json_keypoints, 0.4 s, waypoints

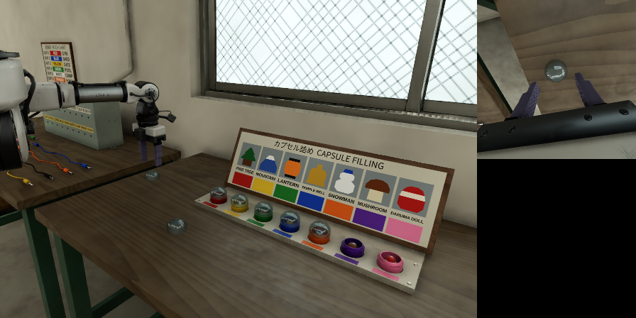R 731 302 67, 1 0 -100, 2 -100 0, 62. Base. Camera 137 -526 416, 75 58 -33, 62 -79 2
{"arm": {"points": [730.5, 301.1, 187.3, 730.3, 342.4, 67.5, 732.2, 260.8, 67.2]}, "base": [0.0, 0.0, 0.000]}

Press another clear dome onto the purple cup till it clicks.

{"arm": {"points": [730.8, 301.0, 162.3, 730.5, 342.4, 42.5, 732.0, 260.8, 42.1]}, "base": [0.1, 0.0, 0.000]}
